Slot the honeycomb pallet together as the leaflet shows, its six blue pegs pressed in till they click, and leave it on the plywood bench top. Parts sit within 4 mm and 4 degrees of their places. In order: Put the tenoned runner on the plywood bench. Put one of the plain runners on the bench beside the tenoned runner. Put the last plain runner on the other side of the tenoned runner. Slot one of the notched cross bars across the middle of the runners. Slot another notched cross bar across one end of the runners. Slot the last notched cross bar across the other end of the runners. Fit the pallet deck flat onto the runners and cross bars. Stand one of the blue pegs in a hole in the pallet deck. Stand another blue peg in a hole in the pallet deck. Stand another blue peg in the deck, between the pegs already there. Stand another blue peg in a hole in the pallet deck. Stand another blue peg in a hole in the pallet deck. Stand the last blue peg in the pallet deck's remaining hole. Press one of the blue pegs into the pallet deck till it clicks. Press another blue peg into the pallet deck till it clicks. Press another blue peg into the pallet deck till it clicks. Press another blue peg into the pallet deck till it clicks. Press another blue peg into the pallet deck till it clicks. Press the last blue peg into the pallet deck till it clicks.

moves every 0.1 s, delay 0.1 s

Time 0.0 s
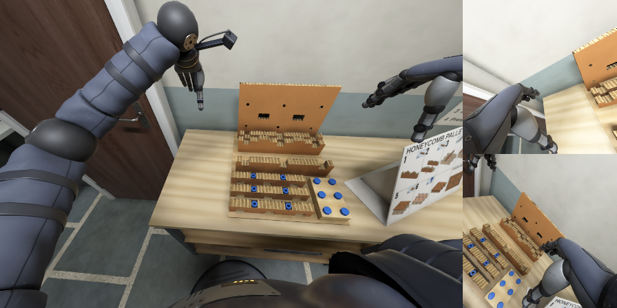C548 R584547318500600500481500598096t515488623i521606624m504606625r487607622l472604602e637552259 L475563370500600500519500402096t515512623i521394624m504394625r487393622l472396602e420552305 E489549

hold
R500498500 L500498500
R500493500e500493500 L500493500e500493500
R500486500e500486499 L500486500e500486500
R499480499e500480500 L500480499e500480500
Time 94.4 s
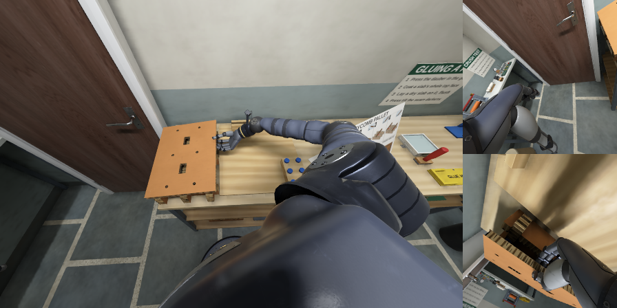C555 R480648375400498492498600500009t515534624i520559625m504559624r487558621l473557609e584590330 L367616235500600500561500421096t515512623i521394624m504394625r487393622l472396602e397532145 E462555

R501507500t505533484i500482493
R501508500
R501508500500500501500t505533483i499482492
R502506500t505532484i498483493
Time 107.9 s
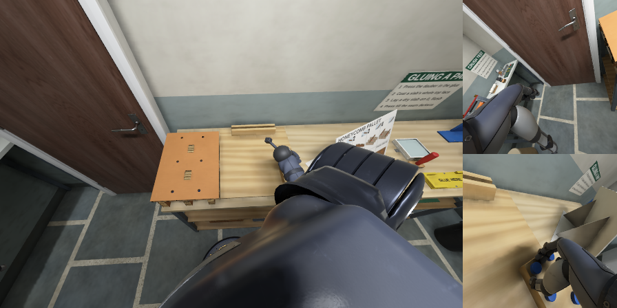C555 R572676357500600500584500554035t515521624i524572625m506572626r490540566l479539559e573625265 L367616235500600500561500421096t515512623i521394624m504394625r487393622l472396602e397532145 E462555

Rt500512500i500488500m500487500
Rt500506500i500495500m500498499
Rt501506498i499498499m500499498
Rt501513496i498495498m500495497r500500497l500500497
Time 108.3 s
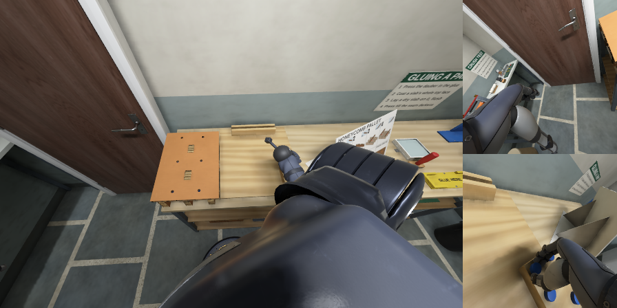C555 R572676357500600500584500554019t515529625i524564626m506564625r490540566l479539559e573625265 L367616235500600500561500421096t515512623i521394624m504394625r487393622l472396602e397532145 E462555

Rt502519493i498491496m500491496
Rt502517494i499490496m500492497r500500497
R500498500t502518494i499488497m500491497r500500497l500500498
R500489500i498489497l501501498
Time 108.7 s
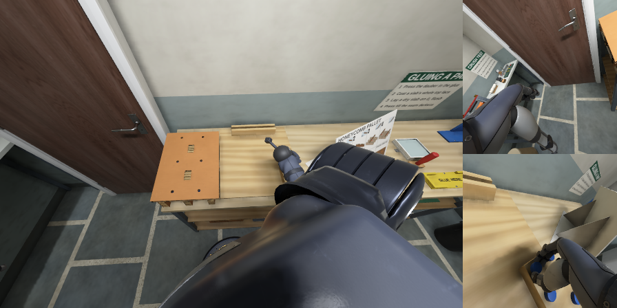C555 R572676357500600500584500554017t515531624i524564625m506562625r490540562l479540556e573625265 L367616235500600500561500421096t515512623i521394624m504394625r487393622l472396602e397532145 E462555

R500479500r500500497l501501498
R499470499r500500497l500501498
R495462498500498500500e507497504
R486457496500496500500r499501498l500500498e507497506
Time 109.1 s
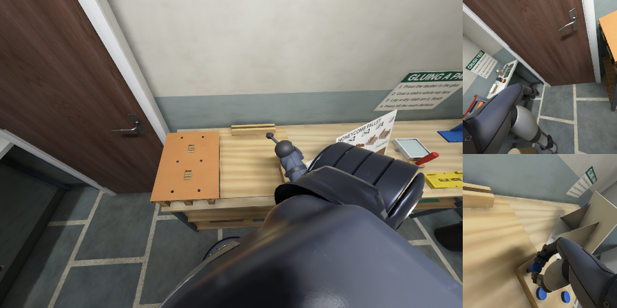C555 R571663356500600500583500555017t515531624i524564625m506562625r491540559l479541553e575625266 L367616235500600500561500421096t515512623i521394624m504394625r487393622l472396602e397532145 E462555

R477458493500493500500e503499507
R465467490500490500500r500501499l500501498e499501505
R455478487499487500500e496502503
R450489486499486500500r500501499e493503501
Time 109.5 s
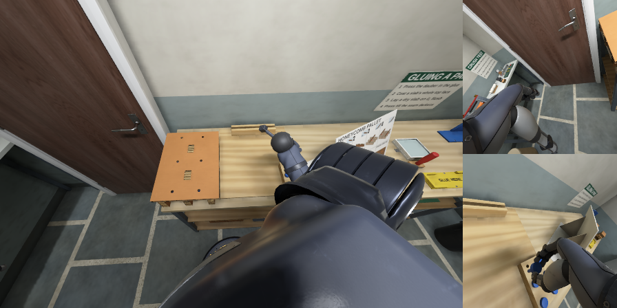C555 R557648352501600500574499567017t515531624i524564625m506562625r490541557l478542551e575625268 L367616235500600500561500421096t515512623i521394624m504394625r487393622l472396602e397532145 E462555

R448497485500485501500e491504500
R448500484500485501500e489505500
R449500484500485500500t502516495i499490497r500501499e487505502
R449500485500485500500t501512497i499492498m500494498e486505504
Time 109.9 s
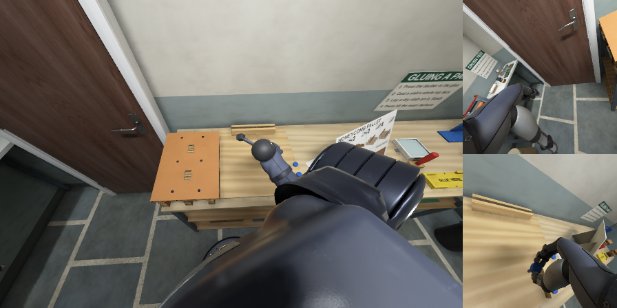C555 R534647345501600500557499582017t515531624i524563625m506562625r490542556l478542551e570627268 L367616235500600500561500421096t515512623i521394624m504394625r487393622l472396602e397532145 E462555

R448501485499485501500t501514496i499491497m500493497r499501499e484505506
R448501485499484501500t501512497i499492498m500494498e482506506
R448501484500484500500t501514496e480506506
R448500484500485500500m499493497e478506507
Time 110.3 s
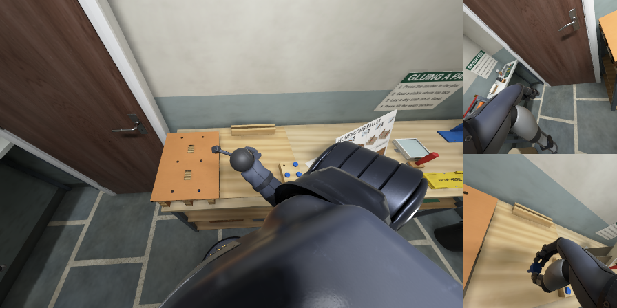C555 R510648338501600500536500593017t515530624i525563625m507562625r489543556l478542551e562629271 L367616235500600500561500421096t515512623i521394624m504394625r487393622l472396602e397532145 E462555

R448500485500485501500t502517495i498491497m499492497e476505508
R448501485500485501500t503518494m499492496e475504507
R449500484500485501500e473503507
R448500484499485501500t503519494i498490497e472503507
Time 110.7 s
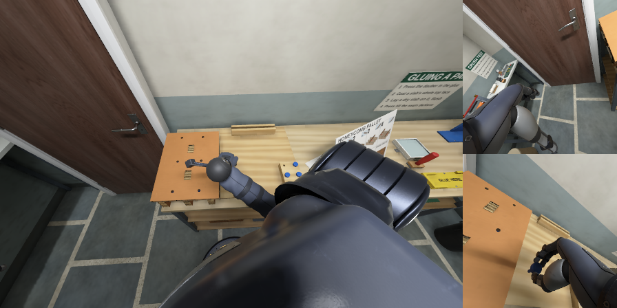C555 R487648331501600501514499599017t515531624i524563625m506561625r489543556l478542551e551631274 L367616235500600500561500421096t515512623i521394624m504394625r487393622l472396602e397532145 E462555

R448500485499485500500m500492497e471502508
R449500485500485500500
R449500484500485501500
R448500484500485501500
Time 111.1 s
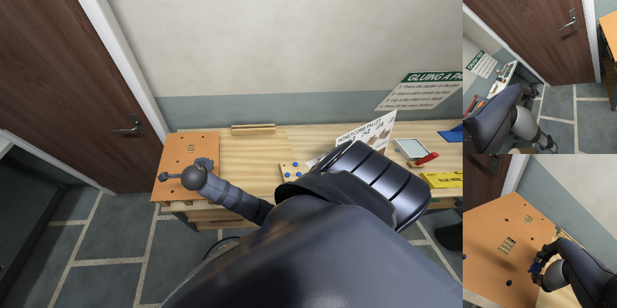C555 R464648324501600500491500600016t515531624i524563625m506562625r489543556l478542551e537631277 L367616235500600500561500421096t515512623i521394624m504394625r487393622l472396602e397532145 E462555

R449500484500485501500e472496516
R451501485500485501500e475494523
R456503488499487500500e477492523
R464504490499489500500e480492521
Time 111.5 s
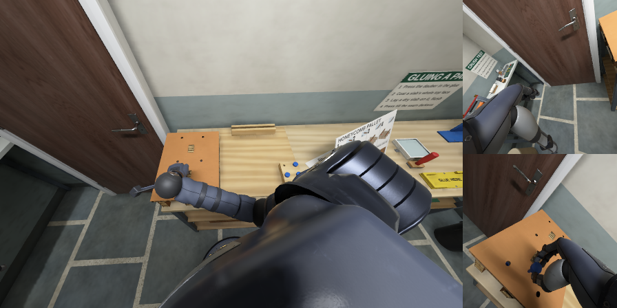C555 R442648318501600500469500595016t515531624i524563625m506562625r489543556l478542551e525629285 L367616235500600500561500421096t515512623i521394624m504394625r487393622l472396602e397532145 E462555

R472505492500492501500e487493519
R484507495500495501500e494495515
R494507498e499497510
R499504500
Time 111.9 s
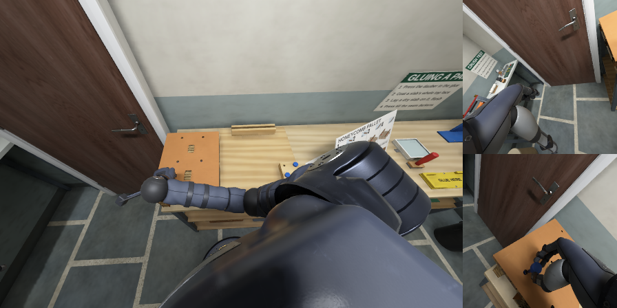C555 R434651315501600501461500592016t515531624i524563625m506562625r489543556l478542551e521626292 L367616235500600500561500421096t515512623i521394624m504394625r487393622l472396602e397532145 E462555

R500502500
hold
hold
Rt501518494
hold
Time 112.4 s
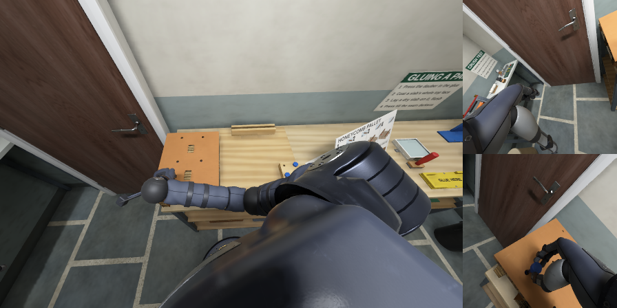C555 R434652315500600500461500592016t515531624i524563625m506562625r489543556l478542551e521626292 L367616235500600500561500421096t515512623i521394624m504394625r487393622l472396602e397532145 E462555

R501501500t502520493i498488496m500490496
R501507500t503521493
R501513500t503522492m500489495
R501515499
